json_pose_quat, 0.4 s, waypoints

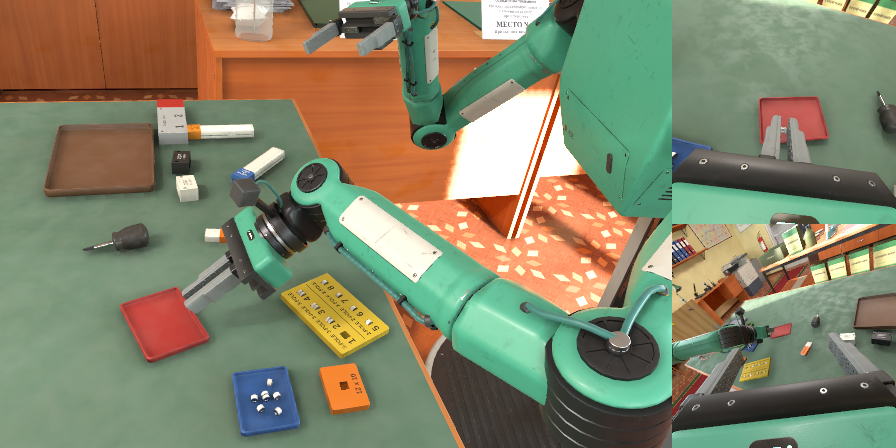R 547 -104 264, 66 70 -28, 64 -72 -28, 110. L 725 258 55, 75 23 -62, 29 -96 0, 9. Camera 633 820 568, -10 -82 -57, -99 6 10
{"right": {"position": [0.547, -0.104, 0.264], "rotation": [0.316, -0.772, -0.205, -0.513], "gripper": 0.110}, "left": {"position": [0.725, 0.258, 0.055], "rotation": [0.064, -0.891, -0.133, -0.430], "gripper": 0.009}}

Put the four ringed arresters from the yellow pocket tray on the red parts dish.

{"right": {"position": [0.547, -0.103, 0.264], "rotation": [0.316, -0.771, -0.206, -0.513]}, "left": {"position": [0.777, 0.255, 0.030], "rotation": [0.056, -0.890, -0.114, -0.438], "gripper": 0.006}}
